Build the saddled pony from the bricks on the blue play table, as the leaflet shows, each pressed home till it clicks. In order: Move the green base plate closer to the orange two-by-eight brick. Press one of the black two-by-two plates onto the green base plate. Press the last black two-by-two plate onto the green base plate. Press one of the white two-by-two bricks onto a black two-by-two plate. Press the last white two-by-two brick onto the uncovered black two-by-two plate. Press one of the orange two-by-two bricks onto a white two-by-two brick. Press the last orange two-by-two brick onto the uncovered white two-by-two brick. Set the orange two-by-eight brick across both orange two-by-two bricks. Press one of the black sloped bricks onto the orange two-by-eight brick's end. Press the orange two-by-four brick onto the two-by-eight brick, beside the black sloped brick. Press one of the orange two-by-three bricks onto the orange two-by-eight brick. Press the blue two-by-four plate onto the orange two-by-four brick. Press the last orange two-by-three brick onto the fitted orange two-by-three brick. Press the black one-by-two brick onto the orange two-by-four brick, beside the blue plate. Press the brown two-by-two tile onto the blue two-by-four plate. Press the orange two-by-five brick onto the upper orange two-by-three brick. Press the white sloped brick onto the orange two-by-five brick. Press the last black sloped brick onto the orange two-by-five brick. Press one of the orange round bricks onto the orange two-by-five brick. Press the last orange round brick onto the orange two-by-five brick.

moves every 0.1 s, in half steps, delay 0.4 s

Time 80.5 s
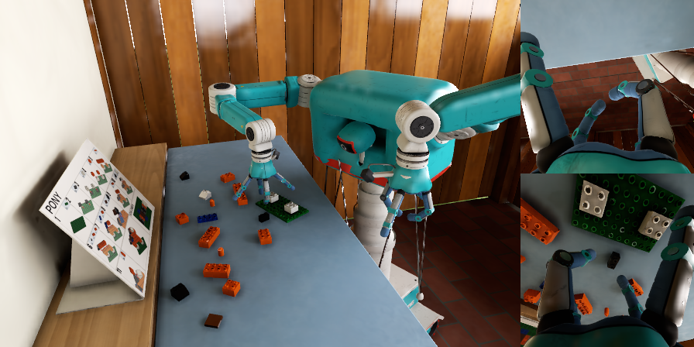C526 R494646513500600500524500403046t500470623i596500609m500530623r409500613e461582578 L571615424500600500426500567012t500513611i596500609m500487611r405500610e641544424

R382500495499556502500
R391500495499556502500r497500497e504504478
R402500494499554502500r497500497e507502468
R419500496499556502500r497500497
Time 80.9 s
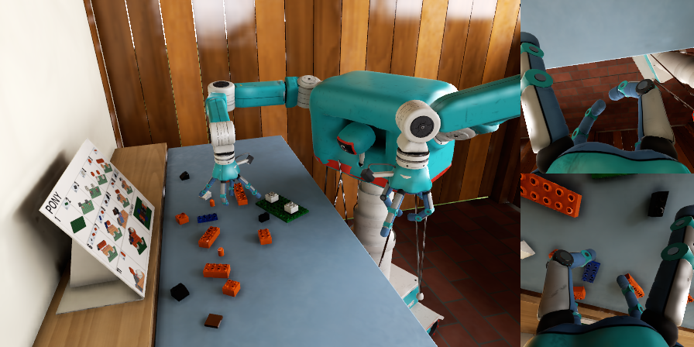C526 R467646511501600501482501402046t500470623i596500609m500530623r410500614e460582583 L571614424500600500426500567012t500513611i596500609m500487611r405500610e642544424

R436504498499552502500
R458508499499536502500
R478512500500518500500
R493508501500508500500
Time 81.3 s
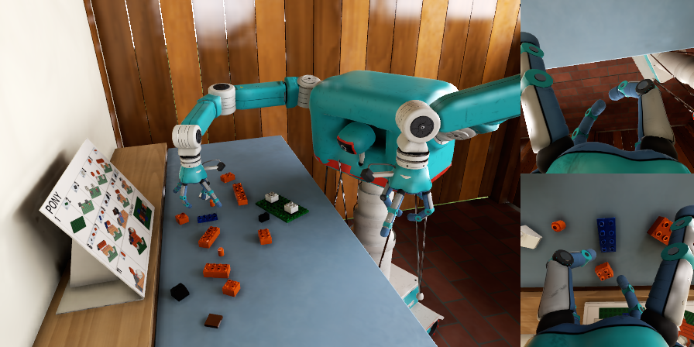C526 R439646509500600500438500421046t500470623i596500609m500530623r407500611e461584578 L571614424500600500426500567012t500513611i596500609m500487611r405500610e641543424

R500504500
hold
hold
hold
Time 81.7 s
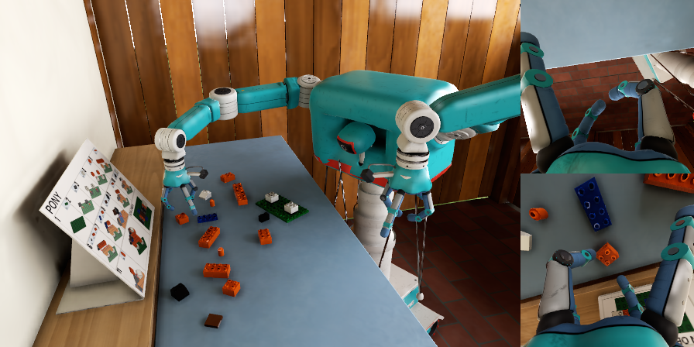C526 R429649509501600500419501442046t500470623i596500609m500530623r407500611e463586573 L571615424500600500426500567012t500513611i596500609m500487611r405500610e641543424

R499512502499498502500
R497526501
R499534502
R502534501
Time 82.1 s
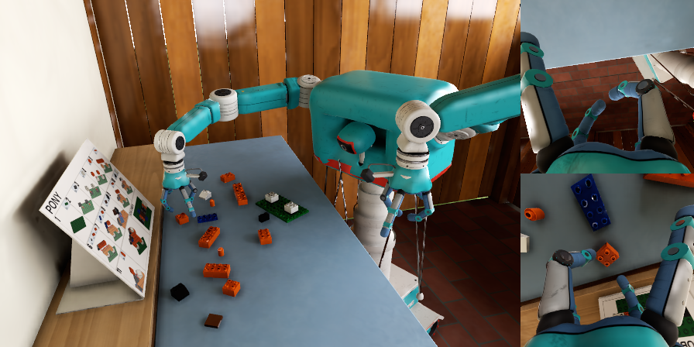C526 R429650509500600500418500443046t500470623i596500609m500530623r407500611e463587572 L571615424500600500426500567012t500513611i596500609m500487611r405500610e641543424

R502526501
R500516500
R500508500
R502500501
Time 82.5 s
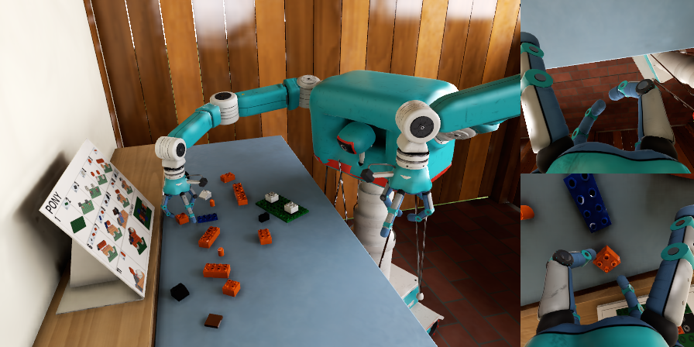C526 R428655509500600500419500442046t500470623i596500609m500530623r407500611e463590572 L571615424500600500426500567012t500513611i596500609m500487611r405500610e641543424

hold
hold
Rt500504500m500497500r497500497
Rt500511500m500489500
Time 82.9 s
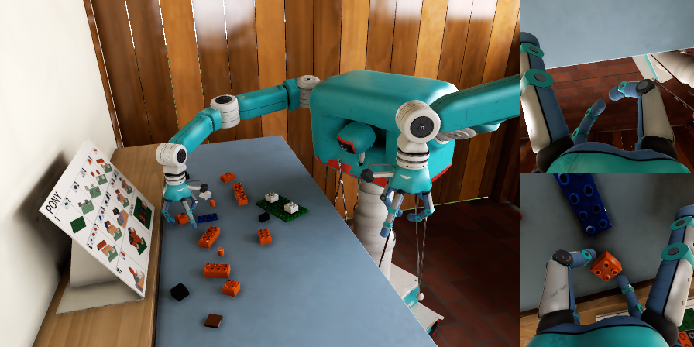C526 R428660509500600500419500442046t500470623i596500609m500530623r407500611e464592571 L571615424500600500426500567012t500513611i596500609m500487611r405500610e641543424

Rt500511500
Rt500510500m500489500
Rt500505498i499500501m500492497r497500498
Rt500513492i496500504m500480489r499500499
Rt500521486i495500504m500469479r502500502
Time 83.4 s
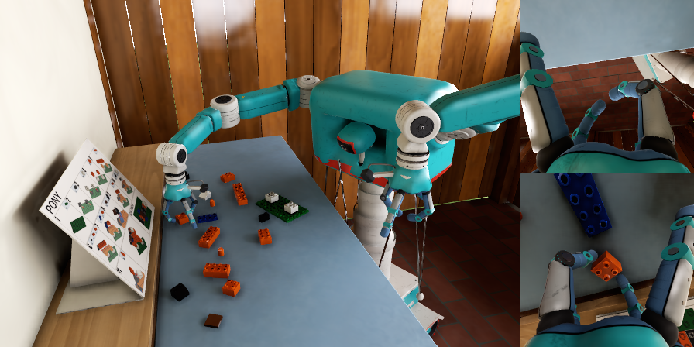C526 R428660509500600500419500442043t500473623i596500609m500529623r407500611e464592571 L571615424500600500426500567012t500513611i596500609m500487611r405500610e641543424

Rt500523486i495500504m500469479r505500504
Ri495500504r505500504
Ri495500504r505500504
Ri494500504r506500504
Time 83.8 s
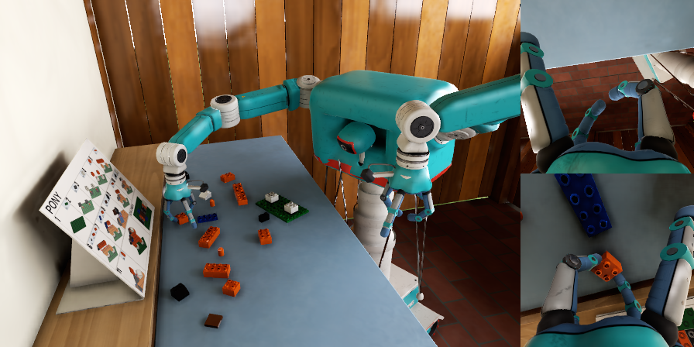C526 R428660509500600500419500442027t500481623i595500610m500521623r406500611e464592571 L571615424500600500426500567012t500513611i596500609m500487611r405500610e641543424

hold
Ri496500502
R504494502i495500503r504500502
R515476505i495500503r504500502
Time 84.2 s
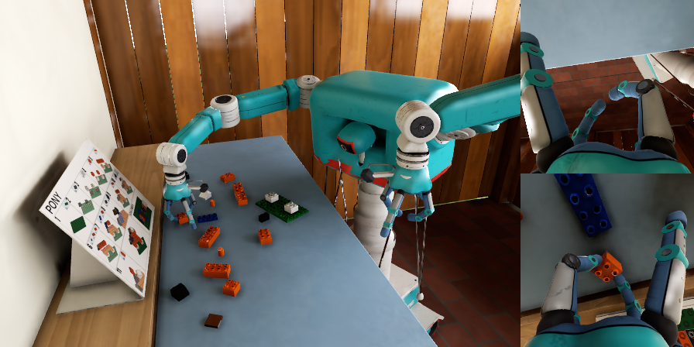C526 R428660509500600500419500442025t500481622i589500615m500520622r411500615e464592571 L571615424500600500426500567012t500513611i596500609m500487611r405500610e641543424

R532458511
R561448521500498500500i497500501r504500502e483462552
R586448529e485454562
R606458534500498500500i498500501r504500502
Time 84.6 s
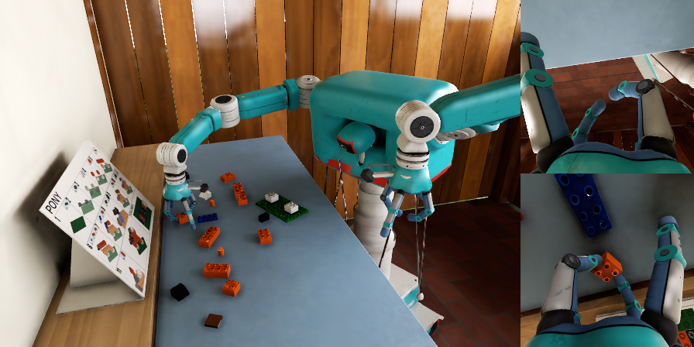C526 R429660509500600500419500442025t500481622i583500618m500520622r417500618e464592571 L571615424500600500426500567012t500513611i596500609m500487611r405500610e641543424

R616470537500496500500i497500501
R622484538
R622494538501498498500
R622498538501496498500
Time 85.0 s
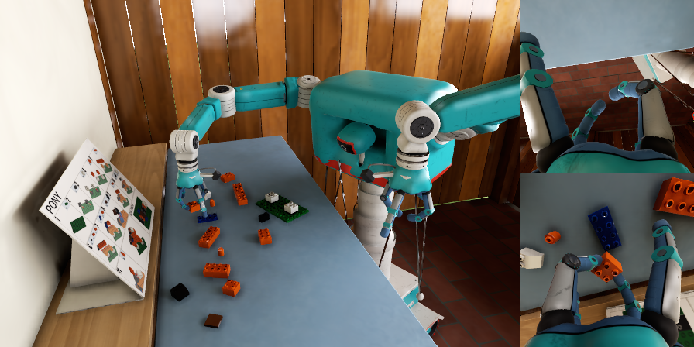C526 R441650513499600500419499441025t500481622i578500621m500520622r421500620e461584582 L571615424500600500426500567012t500513611i596500609m500487611r405500610e641544424

R620498537e500492509
R612498535e500494500
R600498532501498498500e501498489
R583502526500496500500
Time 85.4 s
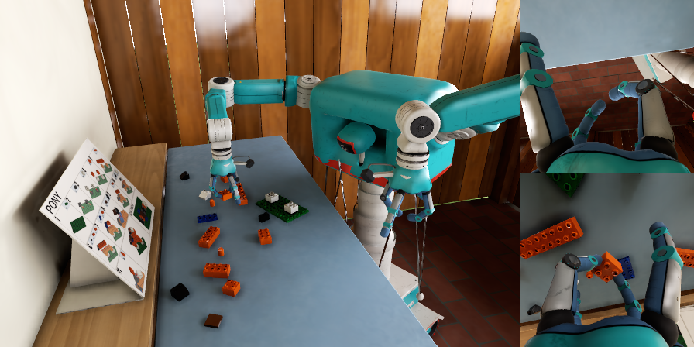C526 R463646520499600500420499440025t500481622i575500622m500520622r423500622e460580593 L571615424500600500426500567012t500513611i596500609m500487611r405500610e641544424

R566506519500496500500
R542512514
R523514507
R510510503
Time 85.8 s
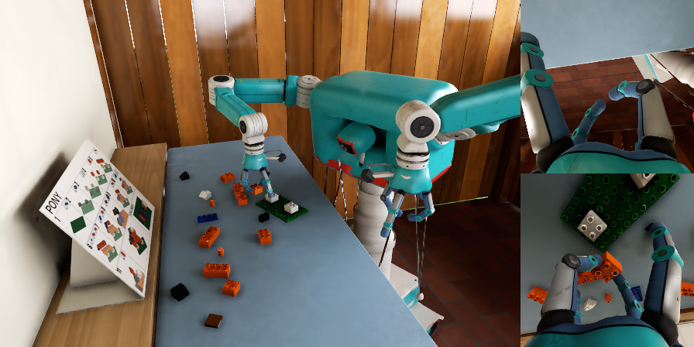C526 R491646529499600500422500438025t500481622i575500622m500520622r424500622e460579593 L571615424500600500426500567012t500513611i596500609m500487611r405500610e641544424

R502504501
hold
hold
hold
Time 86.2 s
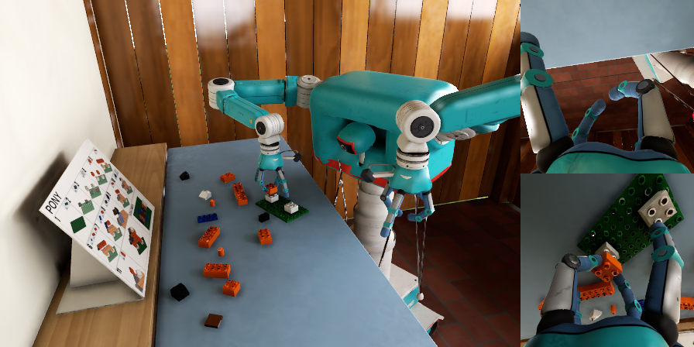C526 R501649532499600500423500436025t500481622i575500622m500520622r424500622e460581590 L571615424500600500426500567012t500513611i596500609m500487611r405500610e641544424

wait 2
R502500501
R502502501
R501502503
R501504503
R502504501
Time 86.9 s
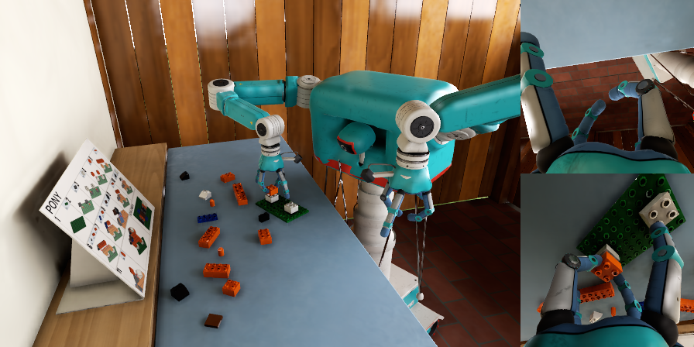C526 R501650532500600500423500436025t500481622i575500622m500520622r424500622e460582590 L571615424500600500426500567012t500513611i596500609m500487611r405500610e641544424

R500506500
R500510500
R500512500
R500514500
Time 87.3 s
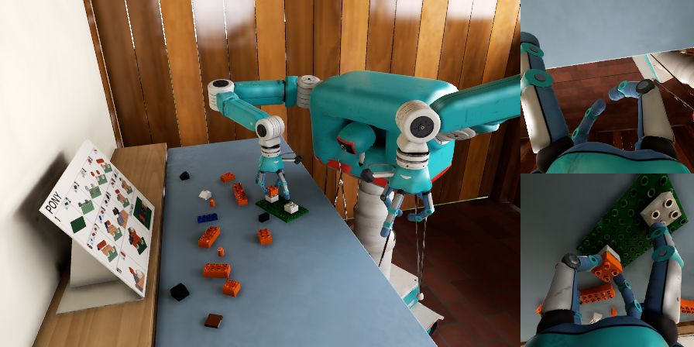C526 R501651532500600500423500437025t500481622i575500622m500520622r424500622e460583590 L571615424500600500426500567012t500513611i596500609m500487611r405500610e641544424

R500512500
hold
R500510500
hold
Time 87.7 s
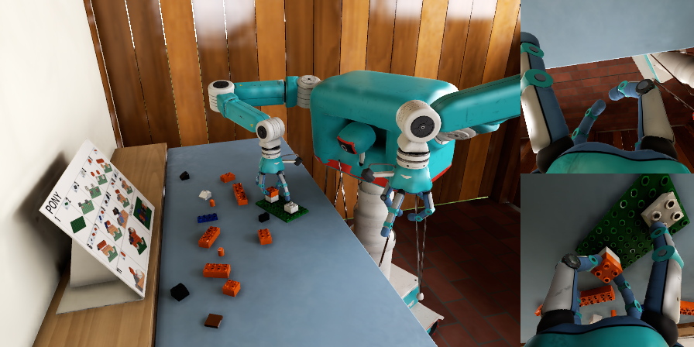C526 R501652532499600500423500436025t500481622i575500622m500520622r424500622e460584590 L571615424500600500426500567012t500513611i596500609m500487611r405500610e641544424

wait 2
R500506500t500512495m500483493
R500504500t500499500m500499500
R500502500t500499500m500501500
R500498500t500498500m500502500
Rt500497500m500503500
Rt500494500i506500497m500506500r494500497
Rt500493501i511500494m500506501r488500493
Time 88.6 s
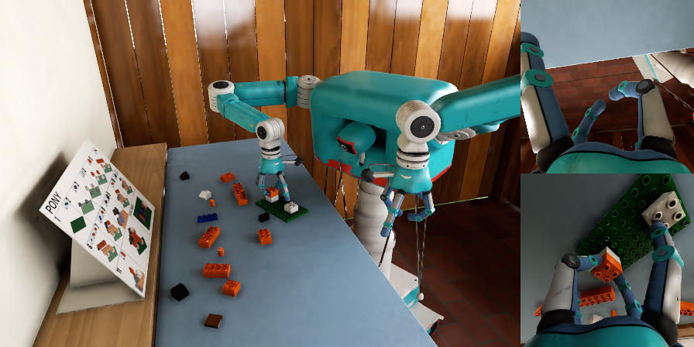C526 R501652532500600500423500436027t500481622i575500622m500521622r424500622e460584590 L571615424500600500426500567012t500513611i596500609m500487611r405500610e641544424

Ri515500491
Ri513500492m500503501r489500492
Ri510500493r490500493
R502494501t500499500i506500495
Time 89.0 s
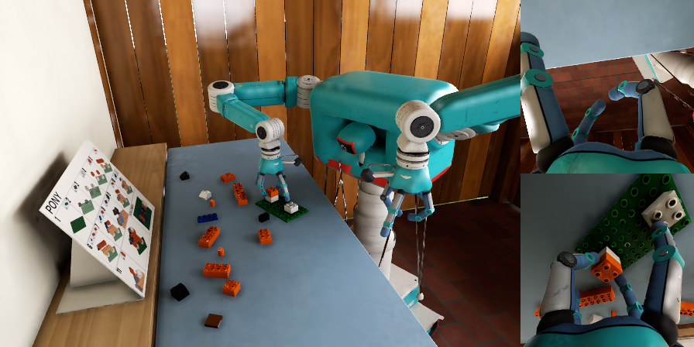C526 R501652532500600500423500437035t500476622i576500621m500524622r422500621e460584590 L571615424500600500426500567012t500513611i596500609m500487611r405500610e641544424

R502472501i504500497r495500496
R502450501i503500498
R502442501
R502446501
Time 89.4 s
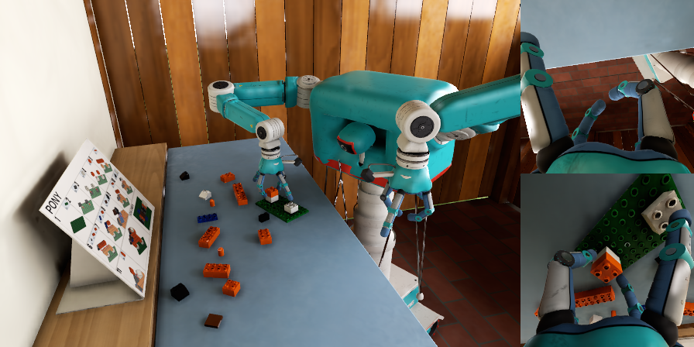C526 R501652532500600500423500437044t500471623i593500611m500529623r407500611e460584590 L571615424500600500426500567012t500513611i596500609m500487611r405500610e641544424

R501466503
hold
hold
hold
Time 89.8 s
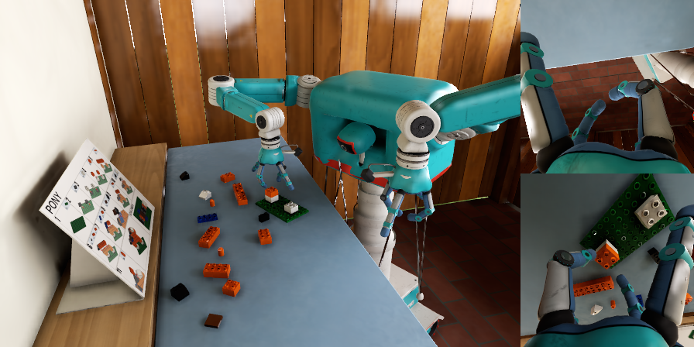C526 R502642532500600500423500437045t500471623i596500608m500529623r404500609e460579590 L571615424500600500426500567012t500513611i596500609m500487611r405500610e641544424

hold
B500500499
B500500491
B501500475
L499496502 B502500456
B502498444
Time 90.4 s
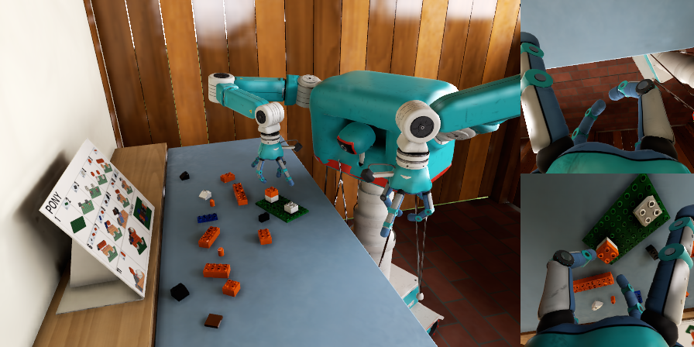C526 R501640532500600500423500436045t500471623i596500609m500529623r404500609e460576591 L571615424500600500426500567012t500513611i596500609m500487611r405500610e641544424

B502497438
R499498502 B503495440
B503493447
B502491459
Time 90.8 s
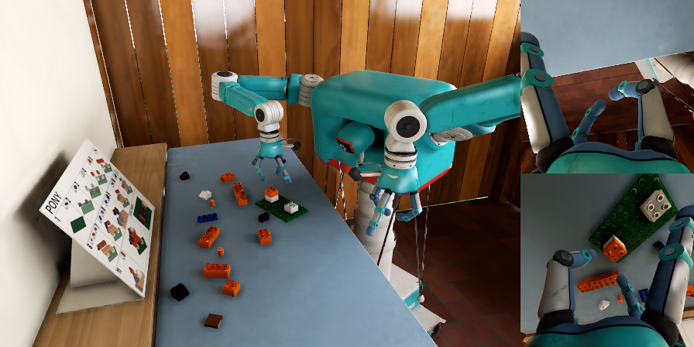C526 R501640538499600500419500442045t500471623i596500609m500529623r404500609e463576599 L563614425500600500430500572012t500513611i596500609m500487611r405500610e633544420

B501489474
L502498500
R502496498 L504498499
R504496499 L506496501
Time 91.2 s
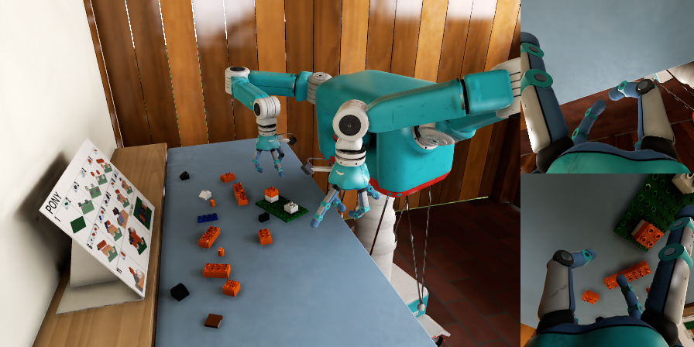C526 R499640553500600500409500458045t500471623i596500609m500529623r404500609e474576620 L539614430500600500445500583012t500513611i596500609m500487611r405500610e607544413

hold
hold
hold
hold
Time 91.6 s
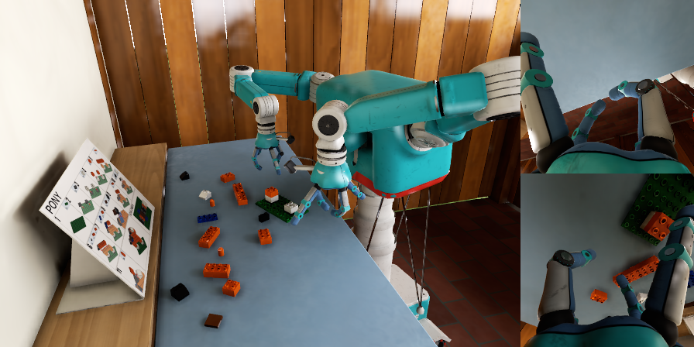C526 R499640556500600500407500462045t500471623i596500609m500529623r404500609e477576625 L533615432500600500449500586012t500513611i596500609m500487611r405500610e600544411

hold
hold
Lt500501500m500499500 B500500500
Lt500509507m500492507
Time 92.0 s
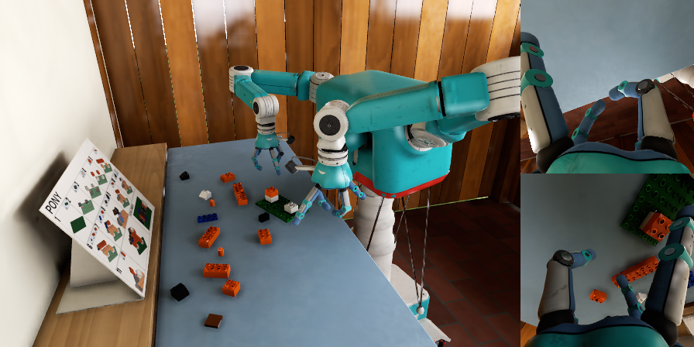C526 R499640556500600500408500462045t500471623i596500609m500529623r404500609e476576624 L533615432500600500449500586012t500513611i596500609m500487611r405500610e601544411

Lt500525514m500472514
Lt500545513m500453513
Lt500545506m500452505
Lt500534498m500467498
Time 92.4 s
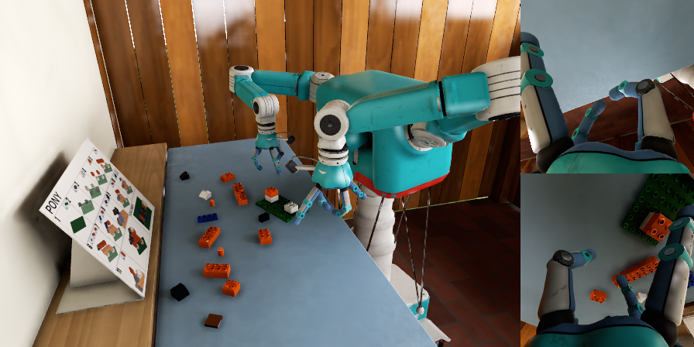C526 R499640556500600500408500462045t500471623i596500609m500529623r404500609e476576624 L534614432500600500448500586012t500513611i596500609m500487611r405500610e601544411

Lm500482496
L502496502
hold
R499494506 L496500501t500495500m500504500r499500499
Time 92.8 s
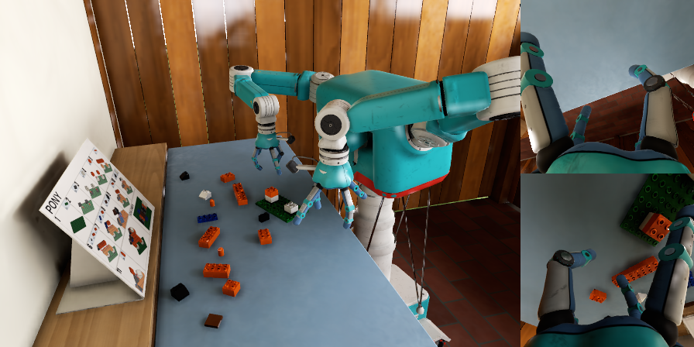C526 R499640556500600500408500462045t500471623i596500609m500529623r404500609e476576624 L534614432500600500448500586097t500555627i596500609m500445627r405500610e601544411

R487484518 L478510498500494500500t500486500m500512500
R472474534 L458520497500488500500
R457462550 L438530498500482500500t500491499m500510499
R447454560 L424540495500476500500t500495499m500510499
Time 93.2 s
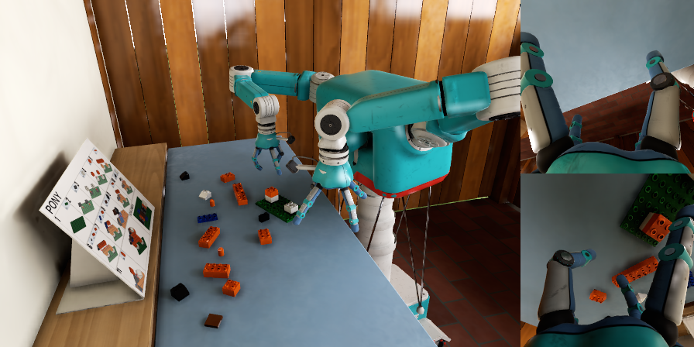C526 R499640556500600500408500462045t500471623i596500609m500529623r404500609e476576624 L534614432500600500448500586126t500572623i596500609m500428623r405500610e601544411

R440446567 L414546496500474502500t500496500m500511500
R438444571 L408548495500476502500t500495500m500512500e404516529
R440446569 L404548494500476502500t500494500m500512500
R445450564 L404550494500476502500t500493500m500512500
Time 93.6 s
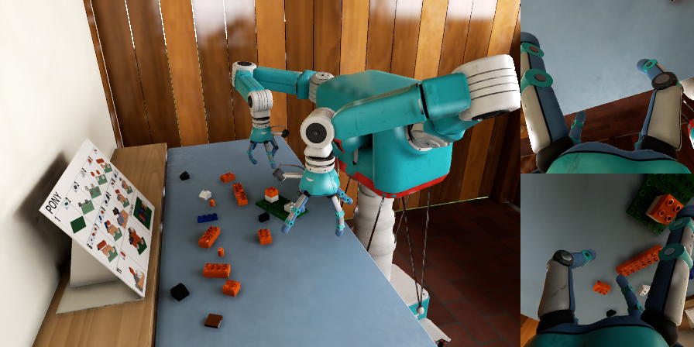C526 R493635563500600500408500462045t500471623i596500609m500529623r404500609e480573634 L525619431500600500441500581104t500558623i596500609m500440623r405500610e591543413

R455458553 L408550493500476502500t500492500m500512500
R462462544 L410546493500474502500t500492500m500512500
R470472534 L420540495500474502500t500493500m500505500
R480480523 L432536497500476502500t500489500m500505500
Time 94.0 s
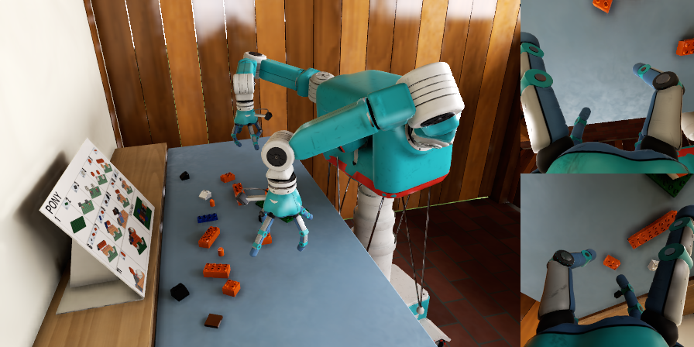C526 R481625576500600500408500462045t500471623i596500609m500529623r404500609e489567650 L507629430500600500429500570087t500553623i596500609m500452623r405500610e569548419

R492488513500500498500 L446532495500476500500t500488500m500504500
L458526497500478500500t500497499m500507498
L474520498500484502500t500490497i497500503m500519494r501500500
L488516498t500496499i501500500m500504499r498500499
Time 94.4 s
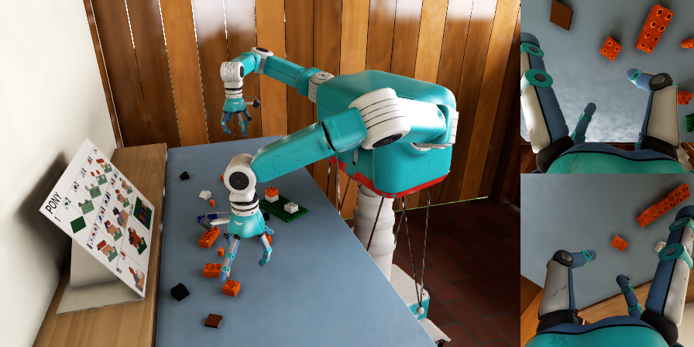C526 R470616588500600500408499462045t500471623i596500609m500529623r404500609e495565656 L484641428500600500415500553062t500542623i596500609m500466623r405500610e551560426

L498508500500498502500t500489497i497500503m500511496r500500499
L502502500t500501502i501500499m500491503r497500497
Lt500503502
L502498500
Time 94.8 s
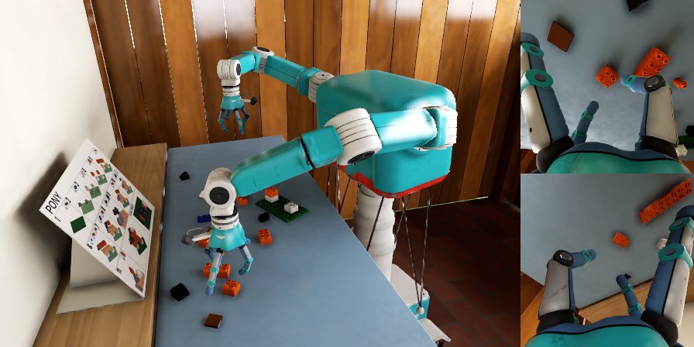C526 R468614589501600500408500462045t500471623i596500609m500529623r404500609e496564657 L475647428501600500408501540048t500533623i596500609m500472622r405500610e543570433

hold
Li502500498
hold
hold
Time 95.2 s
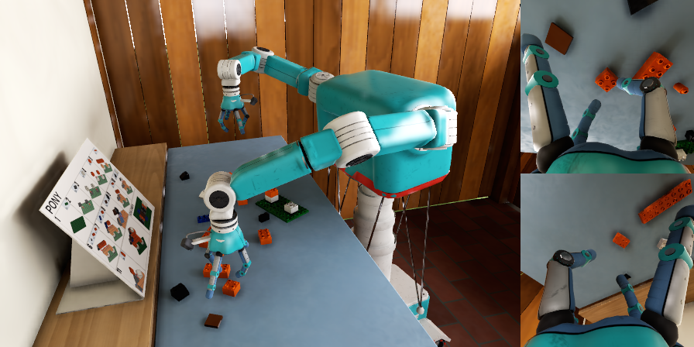C526 R469614589500600500408500462045t500471623i596500609m500529623r404500609e496564657 L474650427500600500408500538039t500528623i594500610m500475622r405500609e542571433

L502512500
L502528498500502500500
L500534498
L500532500i503500497
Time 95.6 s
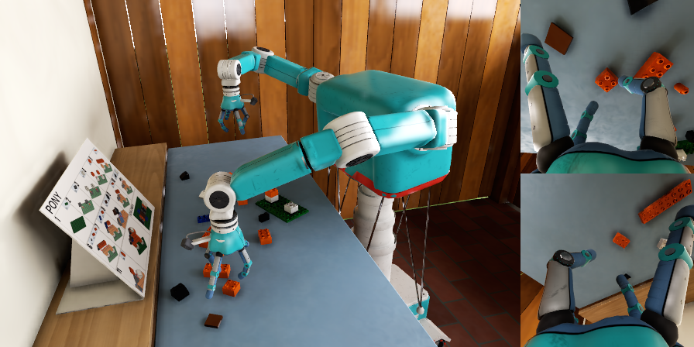C526 R469615589500600500408500462045t500471623i596500609m500529623r404500609e496564657 L474650427500600500408500538045t500530623i595500610m500471623r404500609e542571433

L502526502
L502518502
L502508500
Li502500498
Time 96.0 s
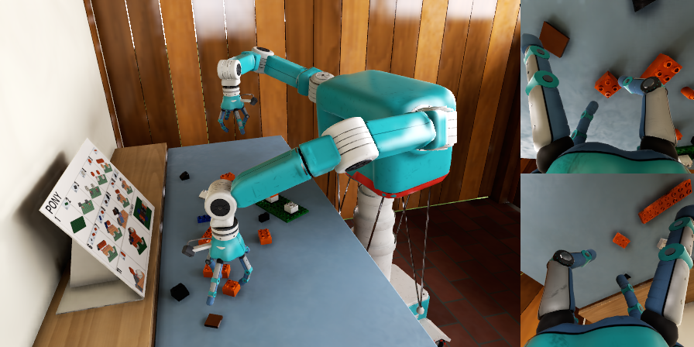C526 R468615589500600500408500462045t500471623i596500609m500529623r404500609e496564657 L474655427500600500408500539045t500530623i594500610m500471623r404500609e542575433

hold
hold
Lt500492500i502500498m500508500
Lt500488500m500512500
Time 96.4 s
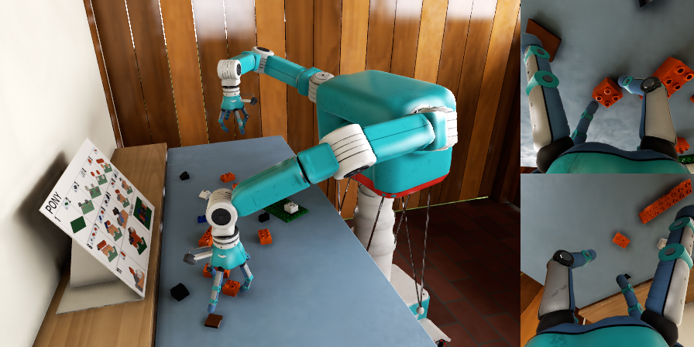C526 R468615589500600500408500462045t500471623i596500609m500529623r404500609e496564657 L474660427500600500408500539045t500530623i595500610m500471623r404500609e541578434

Lt500488500m500512500
Lt500494498i502500498m500509497r501500501
Lt500486492i499500500m500521488r504500503
Lt500478486i497500502m500531478r505500504
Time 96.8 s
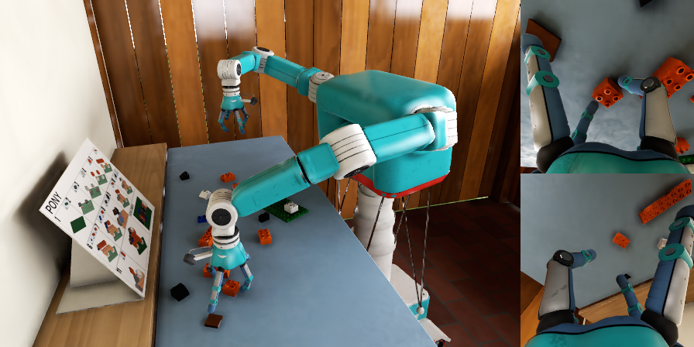C526 R469615589500600500408500462045t500471623i596500609m500529623r404500609e496564657 L474660427500600500408500539042t500528623i594500611m500472623r404500609e541578434

Lt500477486i496500503m500531479r505500504
Lt500477486i497500503m500532479r505500504
Li498500501r505500504
Lt500477486i499500501r506500504
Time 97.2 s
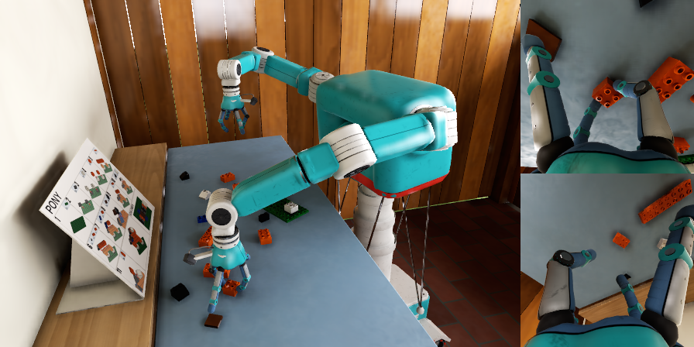C526 R469615589500600500408500462045t500471623i596500609m500529623r404500609e496564657 L474660427500600500408500539026t500520623i593500612m500480623r405500610e541578434

Li497500502r506500504
L505488509i496500502r506500503
L511474522500502500500i498500501r506500503
L522466542500506500500i498500501r506500503e511448494
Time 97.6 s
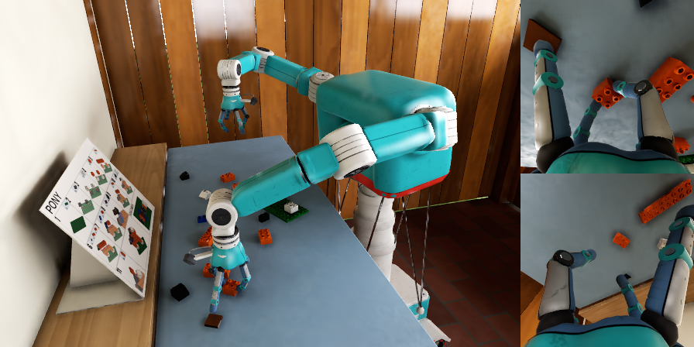C526 R469615589500600500408500462045t500471623i596500609m500529623r404500609e496564657 L474660427500600500408500539025t500519622i587500616m500481622r411500614e541578434

L535468569500512500500i497500502e514436498
L544472588500514500500r504500502
L549478599500514500500
L550480601500516500500
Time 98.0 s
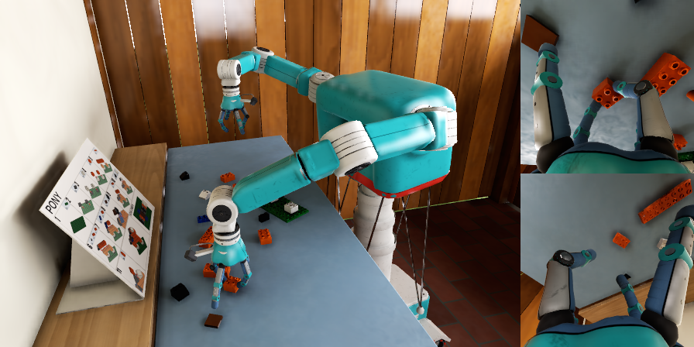C526 R468615589500600500408500462045t500471623i596500609m500529623r404500609e496564657 L475658429500600500408500540025t500519622i582500619m500481622r419500619e542575433

L552486604500516500500i501500499r502500501
L552488606500514500500
L552488606500514498500i500500499
L552490606500516498500i498500501
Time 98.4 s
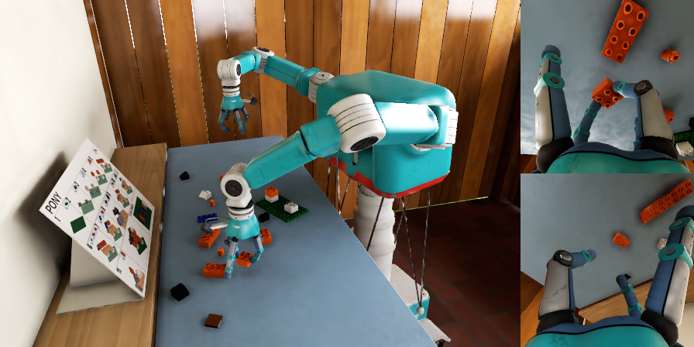C526 R468615589501600500408501462045t500471623i596500609m500529623r404500609e496565657 L484652447500600500412500548025t500519622i580500620m500481622r423500621e545561434

L552490606502516500500i496500502e487466555
L552490606502514500500e486466561
L552490604500514500500e486474563
L549490597500516500500
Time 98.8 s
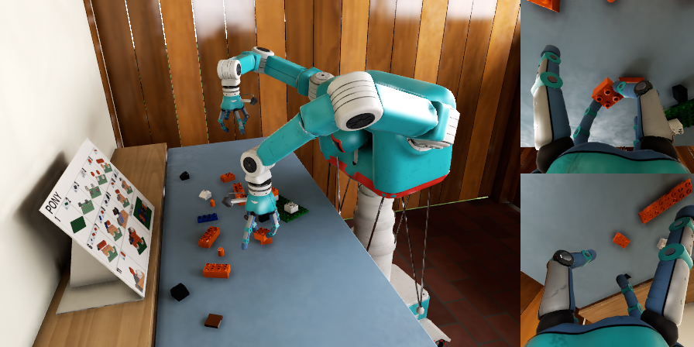C526 R468615589500600500408500462045t500471623i596500609m500529623r404500609e496565657 L495650471500600500419500558025t500519622i580500620m500481622r425500622e544552440

L544492588500516500500
L536494575502514500500
L531498560502514500500
L523504542500512500500
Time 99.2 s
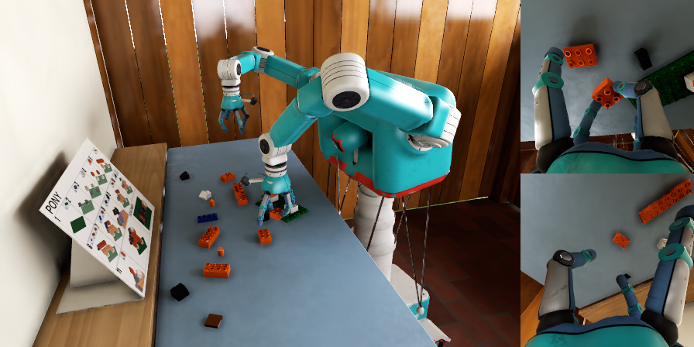C526 R469614589500600500408500462045t500471623i596500609m500529623r404500609e496564657 L506648494499600500426499567025t500519622i577500622m500481622r425500622e541545453

L512510526500506500500
L506510513
L504506503
L500502500
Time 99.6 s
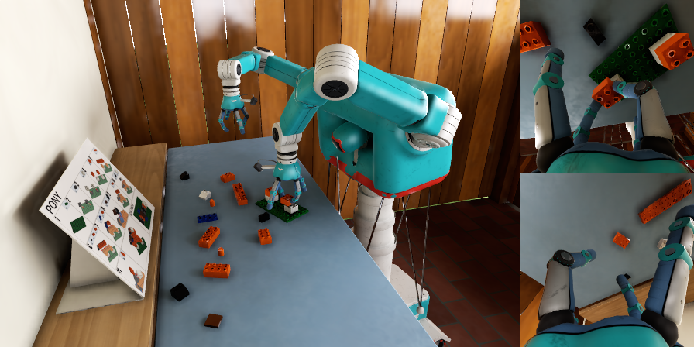C526 R469614589500600500408500462045t500471623i596500609m500529623r404500609e496565657 L514647510499600501434499575025t500519622i576500622m500481622r425500622e539543464

L500500500
hold
hold
hold
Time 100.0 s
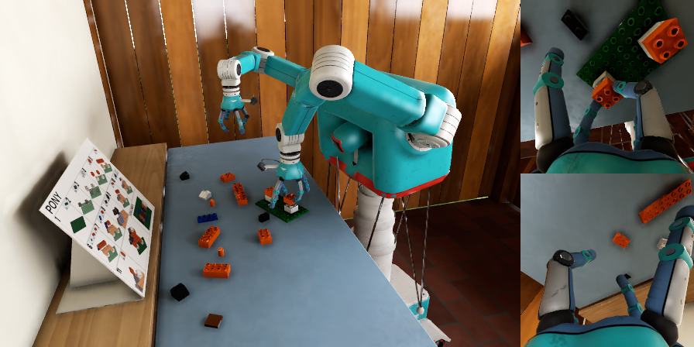C526 R469615589500600500408500462045t500471623i596500609m500529623r404500609e496565657 L516649514500600501436499577025t500519622i576500622m500481622r425500622e538544468

hold
L502496498500502500500
L503498496
hold
L502500498
L502502498
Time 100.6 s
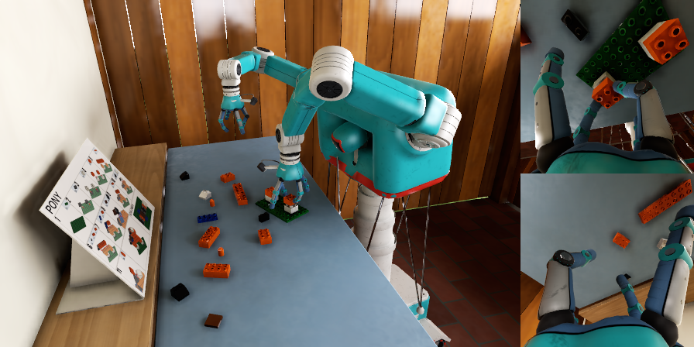C526 R469615589500600500408500462045t500471623i596500609m500529623r404500609e496565657 L516650514500600501436499577025t500519622i576500622m500481622r425500622e537544468

L502504500
L502504500
L502506500
L502508500
